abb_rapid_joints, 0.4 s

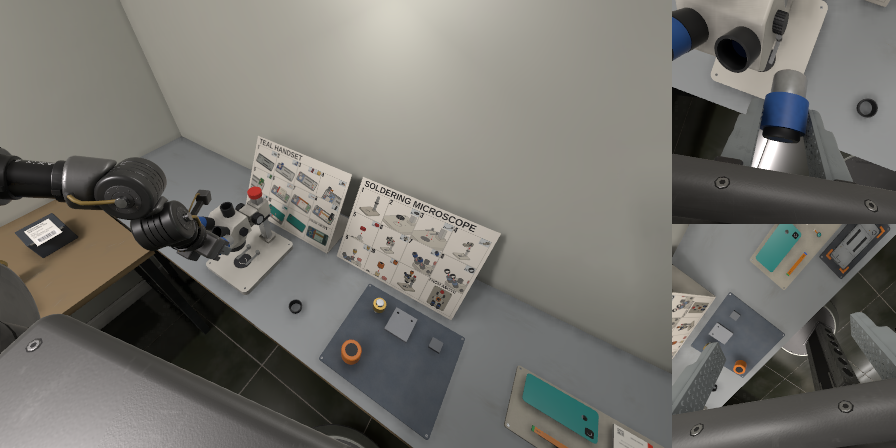R joints 159 52 -137 121 -83 38 -166, 390 -410 1369, 0 0 -100, -77 -64 0, 110. L joints 100 74 -123 134 -58 -40 -47, 416 442 1079, 44 11 -89, -10 -98 -17, 35. Torso joints 932. Base. Head 20 48. Camera 125 27 1626, 63 23 -74, 34 -94 0
T_ROB_R: MoveAbsJ [158.6,51.5,-137.4,120.6,-82.9,37.8,-165.8], vmax, fine, tool0;
T_ROB_R: g_MoveTo 110.0;
T_ROB_L: MoveAbsJ [99.6,74.3,-123.3,133.5,-58.4,-39.6,-47.4], vmax, fine, tool0;
T_ROB_L: g_MoveTo 35.4;
Set_torso [931.6];
Set_base [0.0,0.0,0.0];
Set_head [20.1,48.1];

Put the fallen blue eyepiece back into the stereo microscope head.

T_ROB_R: MoveAbsJ [158.6,51.6,-137.4,120.6,-82.8,37.8,-165.7], vmax, fine, tool0;
T_ROB_L: MoveAbsJ [109.6,72.1,-122.8,124.1,-75.2,-17.4,-57.4], vmax, fine, tool0;
T_ROB_L: g_MoveTo 25.5;
